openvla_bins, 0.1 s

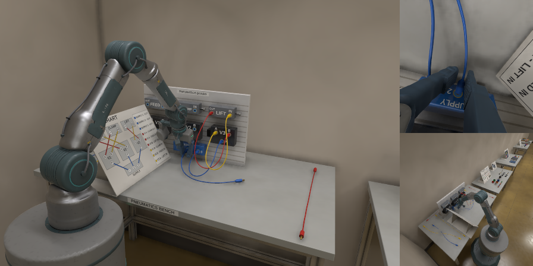R -78 104 1458, 11 80 59, -92 -15 37, 18. Base. Camera 593, 3 -95 -31

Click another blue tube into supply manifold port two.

128 128 128 129 129 126 52 128 128 128
